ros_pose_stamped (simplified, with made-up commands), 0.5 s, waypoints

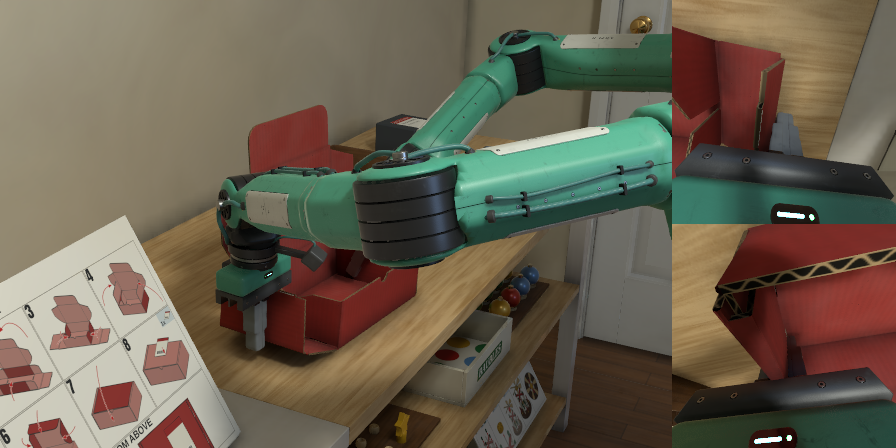R 627 16 25, 46 -6 -89, 14 99 1, 10. L 636 343 34, 1 -2 -100, 13 99 -2, 0. Base. Camera 19 1403 664, 40 -85 -35, -90 -43 2
right_pose: {position: {x: 0.6269, y: 0.0156, z: 0.0253}, orientation: {x: 0.068, y: 0.969, z: -0.014, w: 0.236}}
right_gripper: {position: 0.0095}
left_pose: {position: {x: 0.6358, y: 0.3431, z: 0.0344}, orientation: {x: 0.067, y: 0.998, z: -0.009, w: 0.004}}
left_gripper: {position: 0.0000}
base: {forward: 0.0000, left: 0.0000, turn_left: 0.000}

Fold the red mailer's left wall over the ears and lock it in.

right_pose: {position: {x: 0.6279, y: 0.0146, z: 0.0181}, orientation: {x: 0.068, y: 0.967, z: -0.016, w: 0.245}}
right_gripper: {position: 0.0092}
left_pose: {position: {x: 0.6413, y: 0.3258, z: 0.0691}, orientation: {x: 0.052, y: 0.985, z: -0.147, w: 0.073}}
left_gripper: {position: 0.0400}
